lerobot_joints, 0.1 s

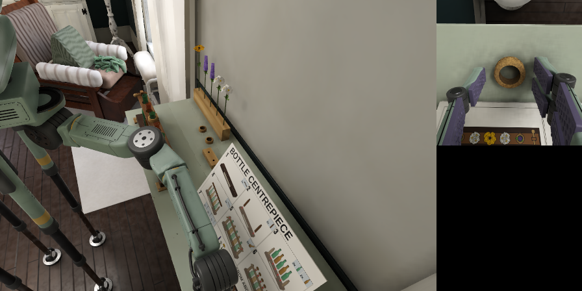R joints 39 99 102 52 -104 -86 -90, 520 -610 30, 0 0 -100, -1 100 0, 56. Torso joints 604. Base. Camera 427 -748 781, 34 63 -70, 91 -41 6
{"j1.pos": 38.7, "j2.pos": 98.9, "j3.pos": 101.9, "j4.pos": 52.1, "j5.pos": -104.5, "j6.pos": -86.1, "j7.pos": -90.0, "grip.pos": 47, "t1.pos": 604.3, "forward.pos": 0.0, "left.pos": 0.0, "turn_left.pos": 0.0}

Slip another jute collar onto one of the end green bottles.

{"j1.pos": 38.7, "j2.pos": 98.1, "j3.pos": 101.9, "j4.pos": 52.2, "j5.pos": -104.0, "j6.pos": -85.6, "j7.pos": -90.0, "grip.pos": 23, "t1.pos": 604.4, "forward.pos": -0.2, "left.pos": 0.0, "turn_left.pos": 0.0}
